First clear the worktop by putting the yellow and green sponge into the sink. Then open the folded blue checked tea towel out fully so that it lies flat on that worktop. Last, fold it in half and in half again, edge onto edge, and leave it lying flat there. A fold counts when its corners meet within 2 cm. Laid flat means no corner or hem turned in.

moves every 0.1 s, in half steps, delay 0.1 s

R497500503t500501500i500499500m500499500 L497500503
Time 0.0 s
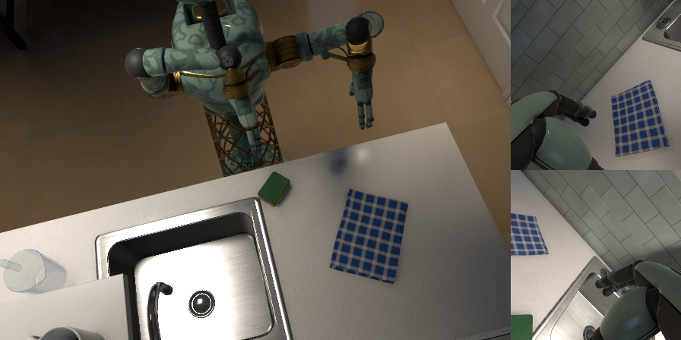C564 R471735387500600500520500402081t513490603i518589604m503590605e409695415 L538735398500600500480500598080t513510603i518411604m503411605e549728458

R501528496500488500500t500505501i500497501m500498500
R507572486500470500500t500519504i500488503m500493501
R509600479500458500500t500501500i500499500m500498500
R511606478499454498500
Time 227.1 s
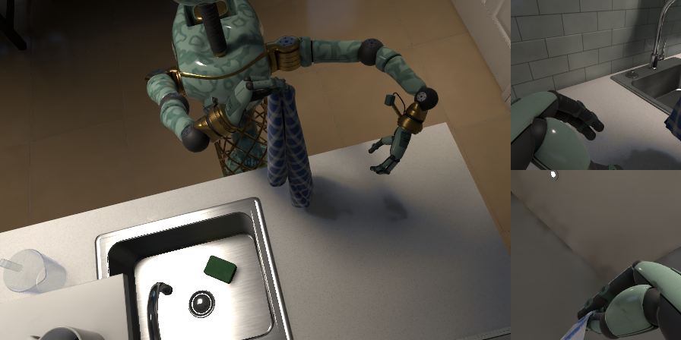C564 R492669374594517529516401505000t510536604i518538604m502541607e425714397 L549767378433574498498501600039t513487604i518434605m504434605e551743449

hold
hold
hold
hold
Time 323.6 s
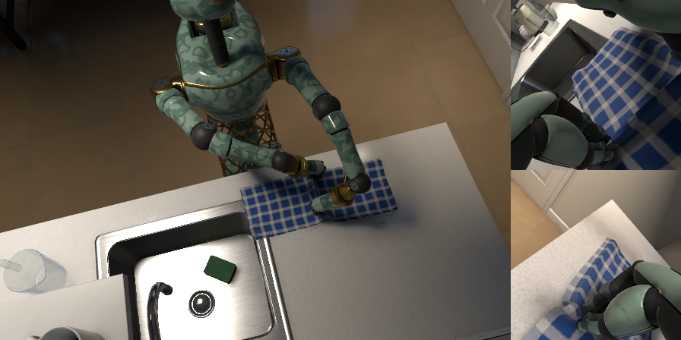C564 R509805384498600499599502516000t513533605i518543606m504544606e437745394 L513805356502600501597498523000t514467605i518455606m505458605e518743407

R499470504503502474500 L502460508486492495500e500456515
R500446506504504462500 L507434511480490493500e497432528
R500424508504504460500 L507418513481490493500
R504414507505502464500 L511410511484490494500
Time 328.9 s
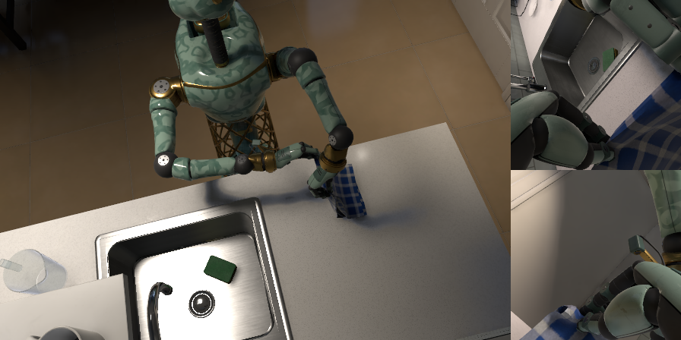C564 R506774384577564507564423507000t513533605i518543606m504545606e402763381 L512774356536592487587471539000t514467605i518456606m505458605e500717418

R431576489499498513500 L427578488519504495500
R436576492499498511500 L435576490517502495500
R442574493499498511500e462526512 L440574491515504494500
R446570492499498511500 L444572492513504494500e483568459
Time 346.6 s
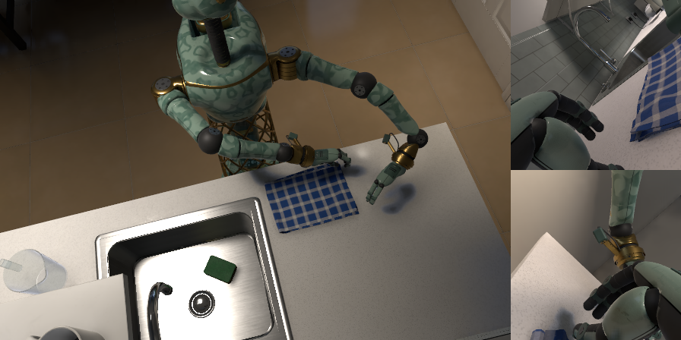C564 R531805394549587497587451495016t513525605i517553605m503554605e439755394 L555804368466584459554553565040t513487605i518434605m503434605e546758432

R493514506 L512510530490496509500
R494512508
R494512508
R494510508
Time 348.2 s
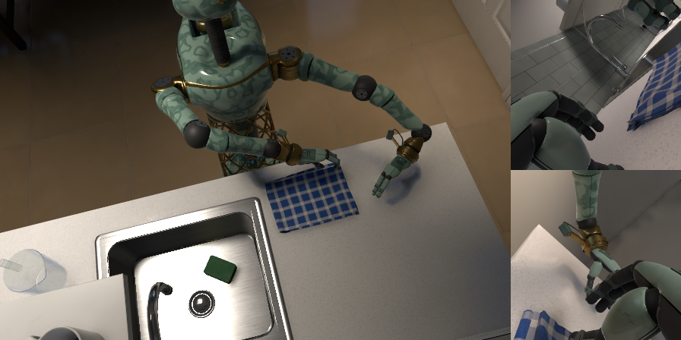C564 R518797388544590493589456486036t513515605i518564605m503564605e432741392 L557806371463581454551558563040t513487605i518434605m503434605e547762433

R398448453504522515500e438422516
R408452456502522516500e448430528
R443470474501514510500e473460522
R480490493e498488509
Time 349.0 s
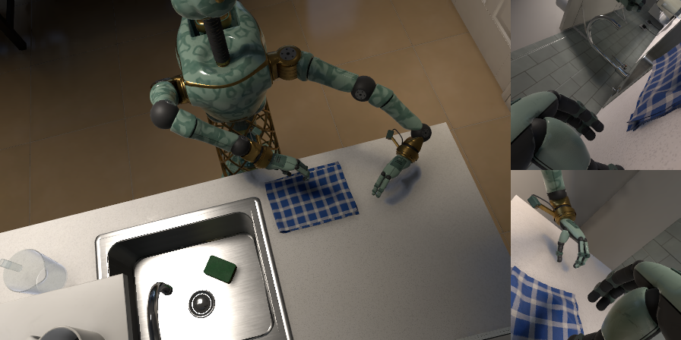C564 R497786378532594489589466471040t513513605i518565605m503566605e417721397 L557806371463581454551558564040t513487605i518434605m503434605e546763433

R495500503 L491494505
R495502503 L490494503
hold
hold
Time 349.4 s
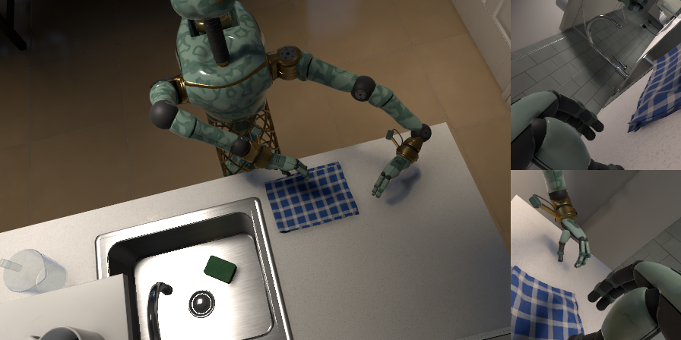C564 R496786378532594489589466471040t513513605i518565605m503566605e416721397 L557806371464581454551558564040t513487605i518434605m503434605e546763433

hold
L499498502481496497500
L504500501464494495500
L504500501457492495500
L504500499459492494500
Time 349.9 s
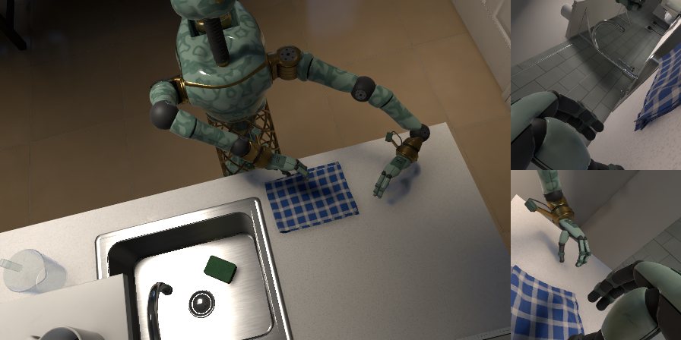C564 R496786378532594489589466471040t513513605i518565605m503566605e416721397 L558806370466575443550566556040t513487605i518434605m503434605e546766434

L500500500476496496500
hold
hold
hold
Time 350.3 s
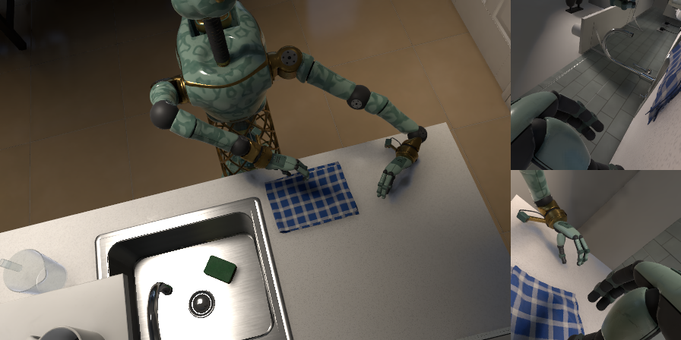C564 R497786378532594489589466471040t513513605i518565605m503566605e416721397 L560806368470563429550574544040t513487605i518434605m503434605e544774433

R490502503501496502500t500504500i500496500m500496500 L473488501505502495500t500496500i500504500m500504500
R486506504502492506500t500509499i500495499m500498500 L455482495510508491500t500495499i500503500m500501500
R484508502500492508500t500503500i500497500m500498500 L445480496514512490500t501485497i500510498m500505499
R482508503500492506500t500509498i500494499m500497499 L447482494513510488500t500495499i500504499m500502500e509456512
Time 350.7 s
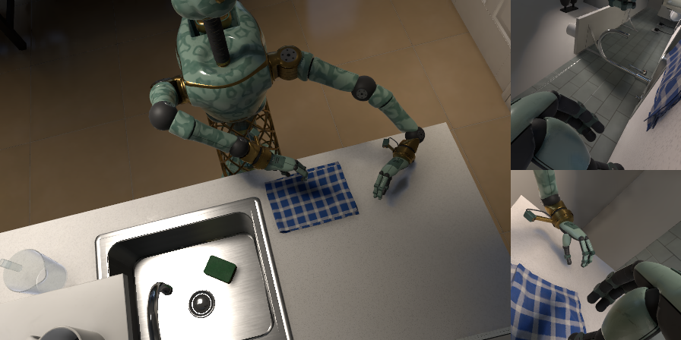C564 R495787378530595491591468473034t513517604i518562605m503563605e416721396 L556805367470567432554571545035t513485605i518437605m503436605e547764436

R482508503500490508500t500498500i500500501m500498500 L441480489513512488500t501486497i500510498m500506499e504466514
R476514502501486512500i500501500 L416472481522518482500t499506501i500496501m500500501
R469518502502482516500 L394466474529524476500
R466522503502480516500 L385464473530526473500
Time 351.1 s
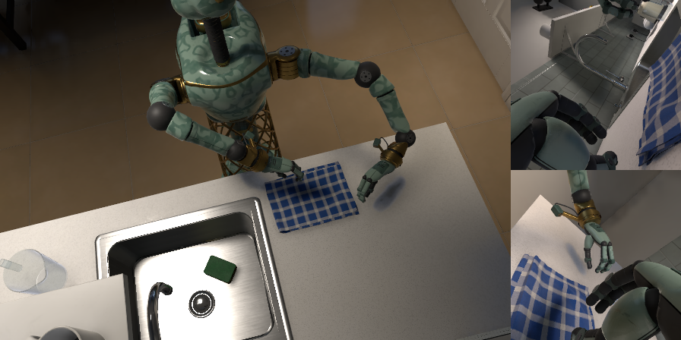C564 R491789378524597493595475481029t513519604i518560605m503561605e414722396 L543801364472578444566558548018t514474603i518444604m503440605e549753439

R466524503502478516500 L385468473532526473500
R466528505501478518500 L385482473532526473500
R466532505501478518500 L385500473533526475500
R469536506503478518500 L385518473533526475500
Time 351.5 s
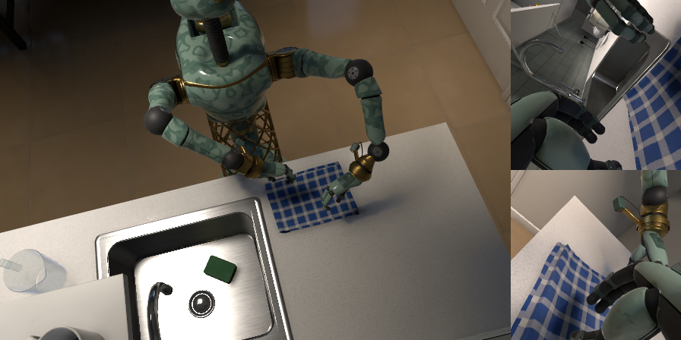C564 R484795379512599497599488497031t513517604i518561605m503561605e413723394 L518796358482594471585530544031t513483604i518438605m503439605e539737427

R470538506502480516500 L389532474531526475500
R474538505501486512500 L396536476525522479500
R478534504500492508500 L406536480520518482500
R483528505499496504500 L422534488510510491500
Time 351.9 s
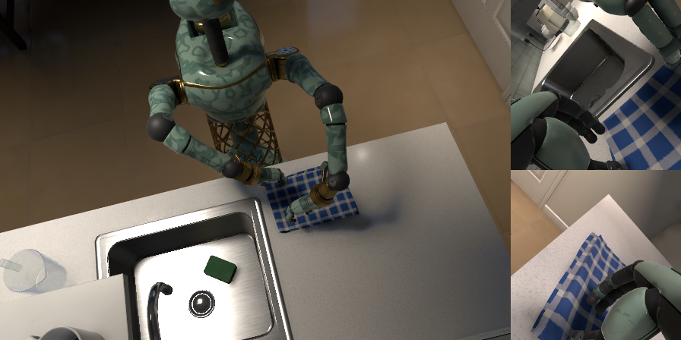C564 R477803379500600500599500511032t513517604i518561605m503561605e414727391 L495802352498600496595504531031t513483604i518438605m503439605e517738409

R487524506 L443530495
R493514506 L471516501
L493504504
hold
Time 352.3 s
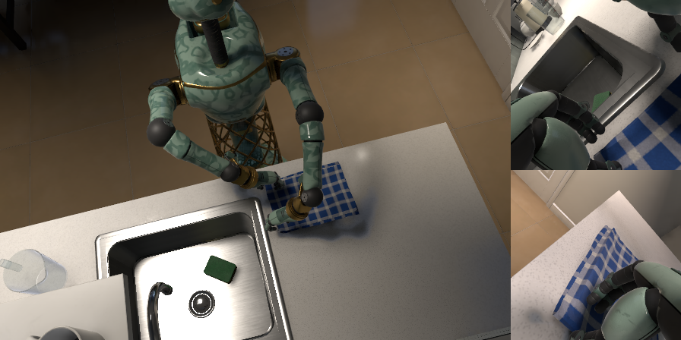C564 R474808379498600500599502513032t513517604i518561605m503561605e413729390 L483808349502600501596498527031t513483604i518438605m503439605e507744403

L500500506
hold
hold
hold
hold
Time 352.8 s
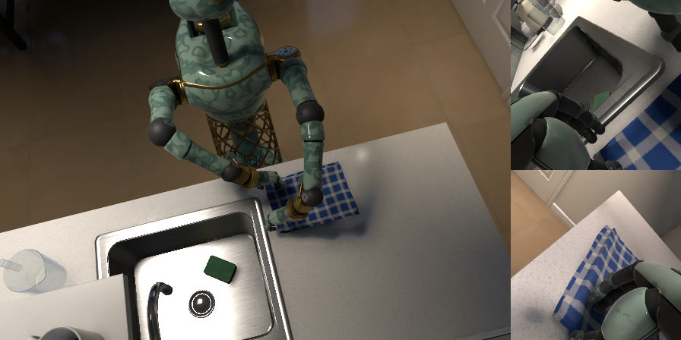C564 R475808379498600500599502513032t513517604i518561605m503561605e413730390 L483808349501600501596499527031t513483604i518438605m503439605e507744403

L502500506
R501500504 L504502507
L504502507
hold
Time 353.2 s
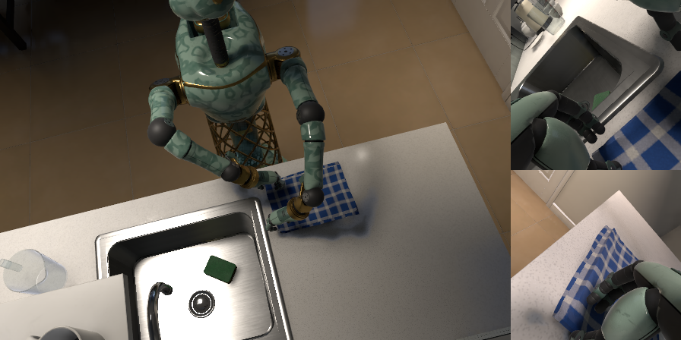C564 R475808379498600500599502513032t513517604i518561605m503561605e414730390 L483808349501600500596499527031t513483604i518438605m503439605e508744403

R499498502
hold
hold
R494502500 L490500503
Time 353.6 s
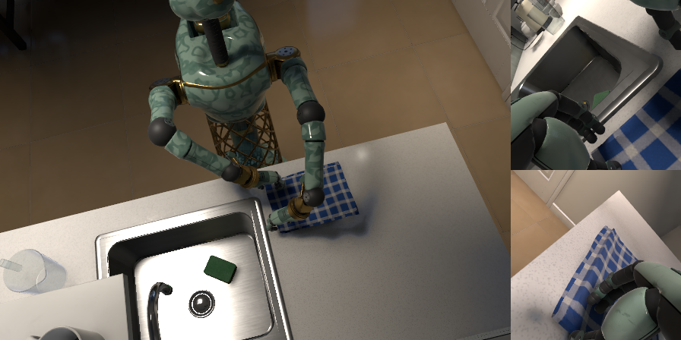C564 R475808379498600500599502513032t513517604i518561605m503561605e414729390 L484809349501600500596499527031t513483604i518438605m503439605e508744403

R487504497499498498500 L481502499
R487510497 L482508501
R492518500 L488516503
R498522501 L497522505
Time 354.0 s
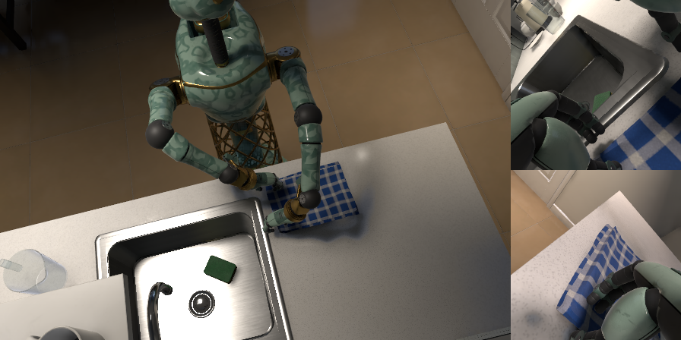C564 R473810378499600500599501514032t513517604i518561605m503561605e412731389 L481810348501600501596499527031t513483604i518438605m503439605e506745402

R501522502 L500522506
R499516504 L500516506
R499508504 L500506506
Rm500501501
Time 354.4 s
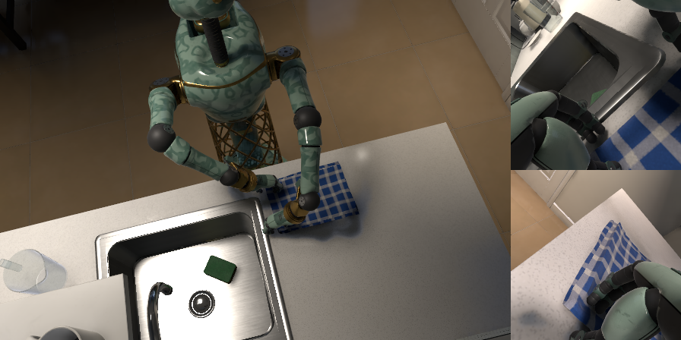C564 R473813379500600499599500514031t513517604i517561605m503561605e412734387 L481813348501600500596499527031t512483604i518438605m503439605e506748402

R498506501502500501500i501502501m500502501 Lt501501501
hold
Rm501501501 Lt502500501m500501500
Rt500504500i500496500m500496500 Lt501495500i500505500m500505500
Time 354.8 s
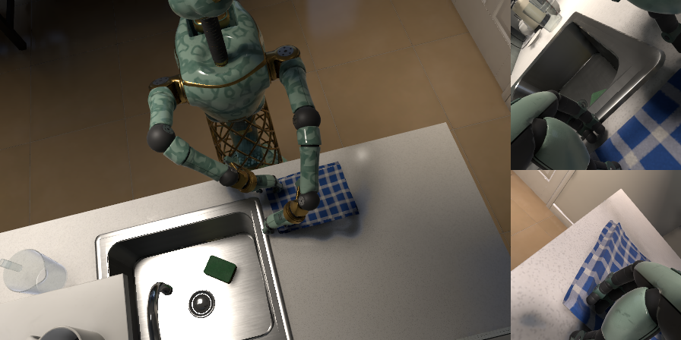C564 R473813378500600500599500513031t513517604i518561605m503561605e412734387 L481813348502600500596498527031t512483604i518438605m503439605e506749402

hold
Rt500504500i500495500m500496500 Lt501495500i500505500m500506500
R497508503t500504500i500496500m500496500 Lt501495500i500505500m500506500
Ri500496500m500496500 Li500505500m500506500
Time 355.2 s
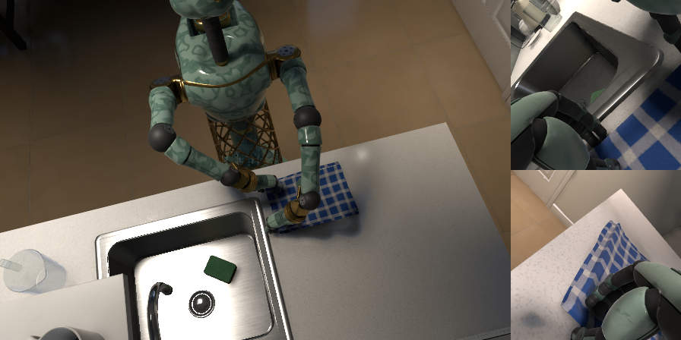C564 R474813379500600500599500513024t513521604i518557605m503557605e412734387 L481813348502600500596498527023t512480604i518443605m503444606e506749402

Rt500503500i500496500m500496500 Lt501495500i500505500m500506500
Rt500503500i500496500m500496500 Lt501495500i500505500m500506500
Rt500503500i500496500m500496500 L497508505t501495500i500505500m500506500
Rt500503500i500496500m500496500 Lt500494500i500505500m500506500
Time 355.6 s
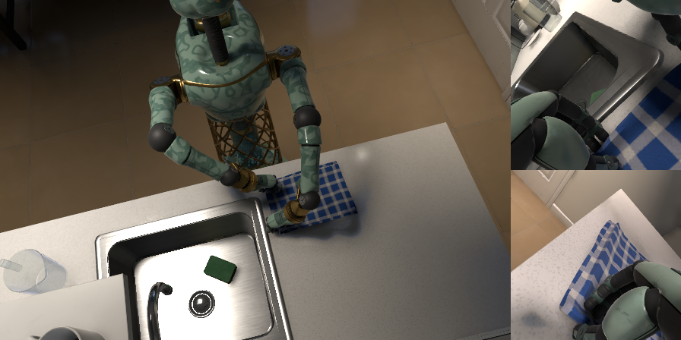C564 R474813379500600500599500513016t513525604i517553605m503553605e412734387 L481813348502600500596498527013t512477605i518449605m503452606e505749402

Rt500503500i500496500m500496500 Lt501499500i500505500m500506500
Rt499504500m500496500 L497508503i500506500m500507499
Ri500497500m500496500 Li500506500m500507499
Rt500504500i500497500 Li500507499
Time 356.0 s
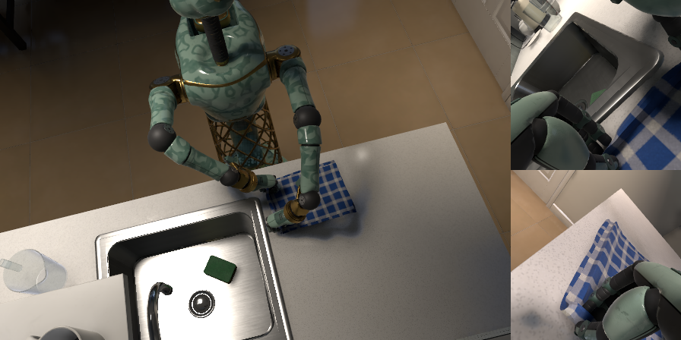C564 R474813379500600500599500513008t513528604i517548605m503548605e412734387 L481813348502600500596498527008t512477605i518455606m503458606e506749402

Rt500504500i500497501m500496501 Lt501496499i500504499m500502499
Rt500505500i500497501m500496501 Lt502482495i499510496m501506497
Rt500506500i500501500m500495500 Lt503471489i498516492m501509494
Rt501507500m500499500 Lt504466484i497520489m502512493
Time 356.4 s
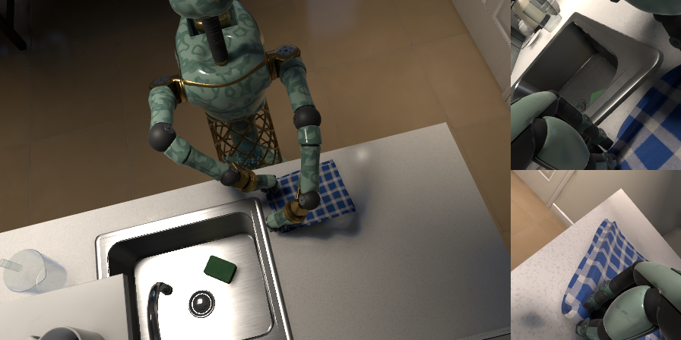C564 R474813379500600500599500513003t512529605i517546606m503545606e412734387 L481813349502600500596498527001t512474604i518460605m503461605e506749402

Rt501506499i500499499m500499499
Rt503517494i500488497m501494498 Lt505467484i497520488
Rt504528486i499480492m501490495 Li497521488
Rt506534480i498476488m501487494 Lt505466483
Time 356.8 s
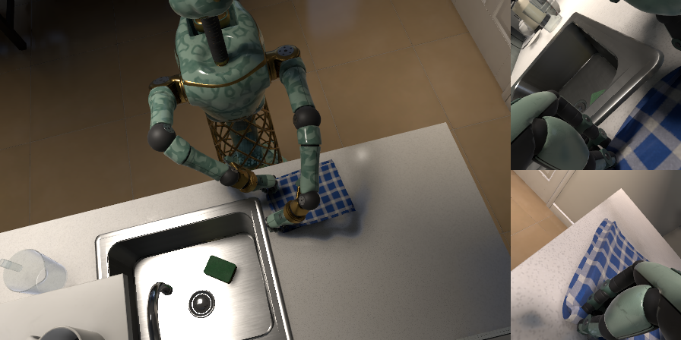C564 R474813378500600500599500513000t511532605i518544605m503544605e412734387 L481813348501600500596499527000t512472604i518460605m503462605e506749402

R497508503 Li497522487
Lm502512493
hold
R499500504t506534481 L501498502
R503488503 L503486503
R503470505 L501468504
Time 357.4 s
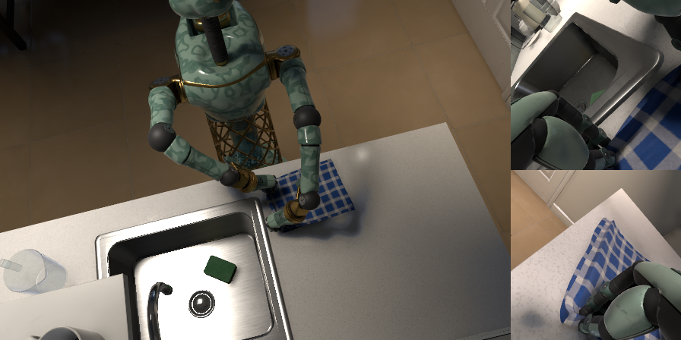C564 R474813378499600500599501513000t511533605i518543605m504543605e412734387 L481813348501600500596498527000t513472604i518460605m503461606e506749402

R502452508 L500452506
R500458508 L499458511
R498480507 L499478511
hold
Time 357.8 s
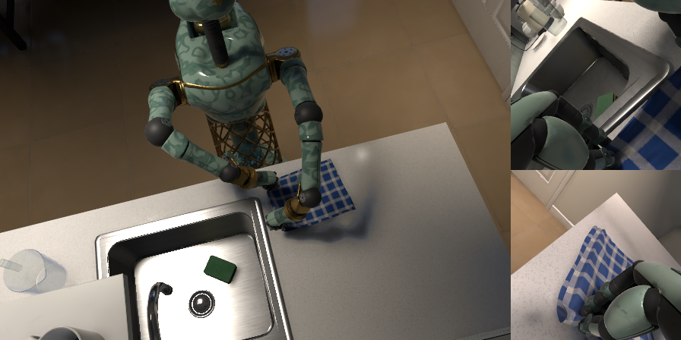C564 R474805379499600500599501513000t511533605i518542605m504543605e412728390 L481805348501600500596499527000t513472604i518460605m503462606e506743403

hold
hold
hold
L498500507
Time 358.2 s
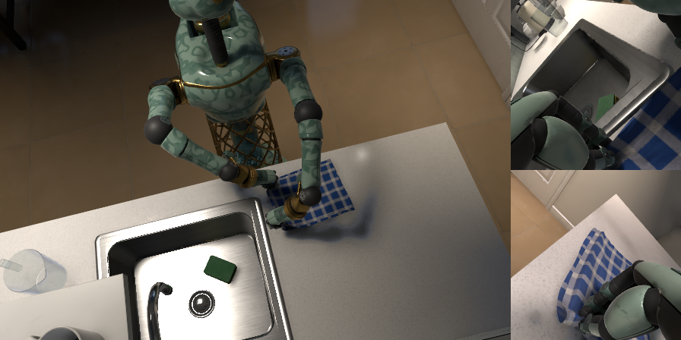C564 R474805379499600500599501513000t511533605i518542605m504543605e412728390 L481804348501600500596499527000t513472604i518460605m503462606e506743403

hold
R501486504499500496500 L502486508498500499500
R510458506500500492500 L511458510495498497500
R517438508501502487500 L518438512495496497500e502462514
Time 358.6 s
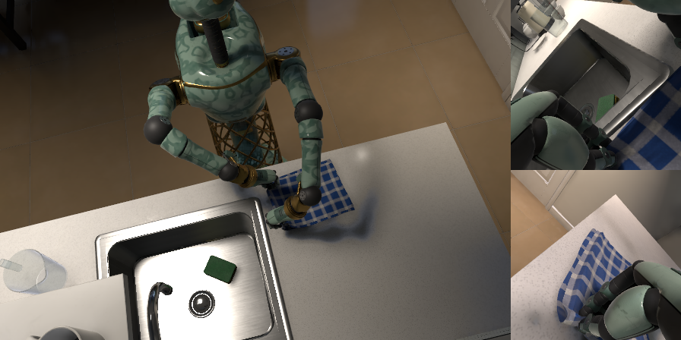C564 R475803379500600500599500514000t511533605i518542605m504543605e411727391 L482803348502600500596499527000t513472604i518460605m503462606e507741404

R519432509502502485500 L522432513493496498500
R519432509500500485500 L520432511493498498500
R520432507500502485500 L521432509495498497500
R522434506502502485500 L523434508495496497500
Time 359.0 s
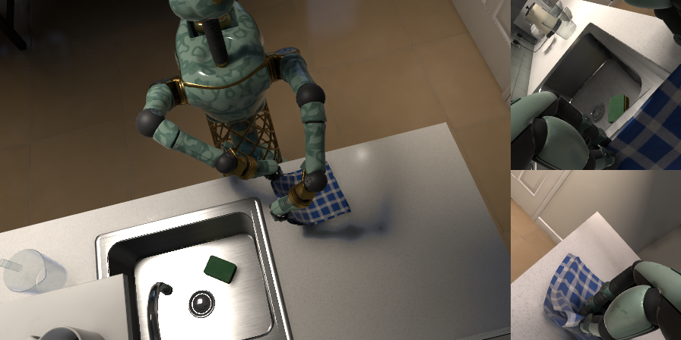C564 R479789380510599501599490513000t511533605i518541605m504543605e408723394 L486789350503600495596498529000t513472604i518460605m503462606e508731409

R523436508502500485500 L523434510493496498500
R525436510502502483500 L526436514491496496500
R528436511501502479500 L531438515491496496500
R530438513502502475500 L533440516491496496500
